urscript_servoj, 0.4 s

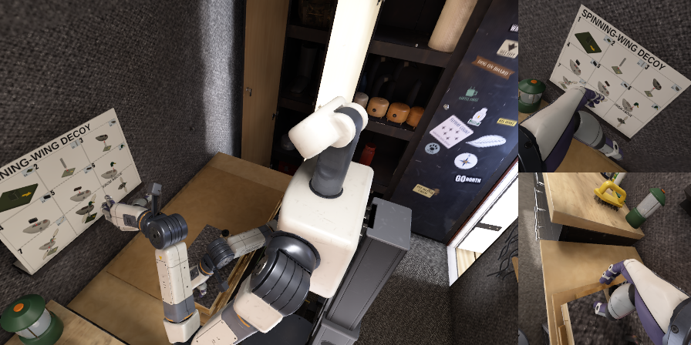R joints 14 -1 -61 101 1 -73 19, 363 159 849, 0 0 -100, 70 71 0, 40, tips 15 21 124, 24 73 125, 8 80 127, -10 40 66, -21 39 59. L joints 26 21 -14 135 13 -79 96, 559 135 1221, 60 -72 -36, -77 -64 -3, 96, tips 15 12 123, 21 -106 124, 4 -106 125, -13 -107 122, -28 -104 102. Torso joints 791. Base. Camera 16 535 1841, 27 -71 -65, -91 -41 7
servoj([0.2400, -0.0147, -1.0607, 1.7605, 0.0109, -1.2728, 0.3230]) # right
rq_move(149) # right
set_thumb([0.015, 0.021, 0.124]) # right
set_index([0.024, 0.073, 0.125]) # right
set_middle([0.008, 0.080, 0.127]) # right
set_ring([-0.010, 0.040, 0.066]) # right
set_little([-0.021, 0.039, 0.059]) # right
servoj([0.4530, 0.3673, -0.2431, 2.3586, 0.2298, -1.3848, 1.6730]) # left
rq_move(0) # left
set_thumb([0.015, 0.012, 0.123]) # left
set_index([0.021, -0.106, 0.124]) # left
set_middle([0.004, -0.106, 0.125]) # left
set_ring([-0.013, -0.107, 0.122]) # left
set_little([-0.028, -0.104, 0.102]) # left
set_torso([0.791])
set_base([0.000, 0.000, 0.0000])

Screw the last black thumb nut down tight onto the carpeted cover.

servoj([0.2956, -0.0111, -1.0112, 1.7077, 0.0805, -1.2459, 0.2799]) # right
rq_move(159) # right
set_index([0.023, 0.072, 0.125]) # right
set_middle([0.006, 0.072, 0.125]) # right
servoj([0.4521, 0.3674, -0.2430, 2.3621, 0.2290, -1.3864, 1.6734]) # left
set_base([0.000, 0.000, -0.0001])
